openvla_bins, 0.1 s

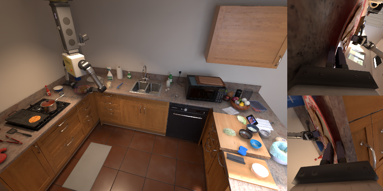R -945 -72 2439, -73 16 67, 41 88 23, 12. L -1173 -131 2530, 83 56 4, 47 -65 -59, 6. Base. Camera 1280, 1 -84 -54

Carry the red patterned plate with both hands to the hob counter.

128 128 128 128 128 128 61 128 128 128 128 128 128 58 128 128 128
